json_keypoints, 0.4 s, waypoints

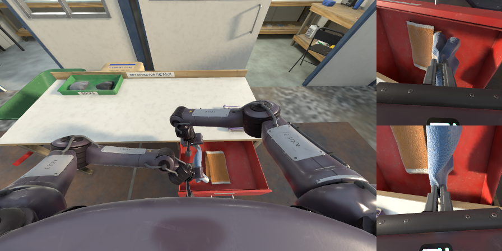R 457 -50 837, 9 -32 -94, -1 95 -32, 4. L 298 -50 836, 19 -40 -89, -1 91 -41, 10. Base. Head 0 54. Camera 129 1 1508, 58 0 -81, 0 -100 0
{"right": {"points": [446.1, -11.3, 950.1, 457.0, -61.2, 840.8, 456.8, -38.1, 832.9]}, "left": {"points": [274.2, -1.5, 943.7, 297.4, -36.3, 830.3, 297.7, -63.3, 842.5]}, "base": [0.0, 0.0, 0.000], "head": [-0.001, 0.948]}

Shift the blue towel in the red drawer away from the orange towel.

{"right": {"points": [446.4, -0.4, 973.6, 457.3, -47.3, 863.2, 457.2, -28.3, 856.9]}, "left": {"points": [274.8, 9.6, 966.2, 298.0, -26.6, 853.4, 298.3, -50.1, 864.0]}, "base": [0.0, -0.1, 0.000]}
